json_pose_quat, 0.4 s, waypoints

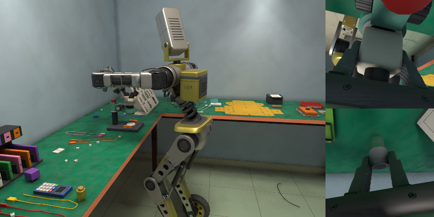R 468 -702 68, 41 -40 -82, 70 72 0, 27. L 367 56 194, -53 -14 -83, 27 -96 0, 58. Base. Camera -544 1287 540, 45 -85 -26, -89 -46 -1
{"right": {"position": [0.468, -0.702, 0.068], "rotation": [0.278, 0.358, 0.884, -0.112], "gripper": 0.027}, "left": {"position": [0.367, 0.056, 0.194], "rotation": [0.036, 0.949, 0.129, -0.286], "gripper": 0.058}, "base": [0.000, 0.000, 0.000]}

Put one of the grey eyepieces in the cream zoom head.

{"right": {"gripper": 0.017}, "left": {"position": [0.367, 0.056, 0.180], "rotation": [0.037, 0.948, 0.129, -0.289], "gripper": 0.048}}
